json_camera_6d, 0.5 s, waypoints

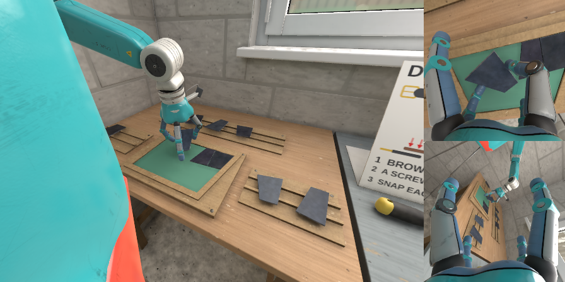R 262 93 53, -84 -25 49, 51 -69 52, 126, tips 0 -73 123, 72 0 123, 0 72 123, -72 0 123. L -85 -12 473, 7 72 69, 99 -10 1, 48, tips 0 30 123, 82 0 119, 0 -31 123, -81 0 119. Base. Head 54 34. Camera 313, 0 -82 -57
{"right": {"position": [0.262, 0.093, 0.053], "rotation": [-0.206, -0.683, -0.701, 0.509, -0.687, 0.519], "gripper": 0.126, "thumb": [0.000, -0.073, 0.123], "index": [0.072, 0.000, 0.123], "middle": [0.000, 0.072, 0.123], "ring": [-0.072, 0.000, 0.123]}, "left": {"position": [-0.085, -0.012, 0.473], "rotation": [-0.077, -0.684, 0.726, 0.995, -0.103, 0.008], "gripper": 0.048, "thumb": [0.000, 0.030, 0.123], "index": [0.082, 0.000, 0.119], "middle": [0.000, -0.031, 0.123], "ring": [-0.081, 0.000, 0.119]}, "base": [0.000, 0.000, 0.000], "head": [0.940, 0.601]}

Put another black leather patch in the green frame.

{"right": {"position": [0.263, 0.093, 0.053], "rotation": [-0.206, -0.682, -0.701, 0.509, -0.687, 0.519], "gripper": 0.126, "thumb": [0.000, -0.073, 0.123], "index": [0.072, 0.000, 0.123], "middle": [0.000, 0.072, 0.123], "ring": [-0.072, 0.000, 0.123]}, "left": {"position": [-0.062, 0.010, 0.479], "rotation": [0.447, -0.540, 0.713, 0.894, 0.252, -0.370], "gripper": 0.033, "thumb": [0.000, 0.025, 0.121], "index": [0.081, 0.000, 0.119], "middle": [0.000, -0.023, 0.121], "ring": [-0.081, 0.000, 0.119]}, "base": [0.000, 0.000, 0.000], "head": [0.940, 0.601]}
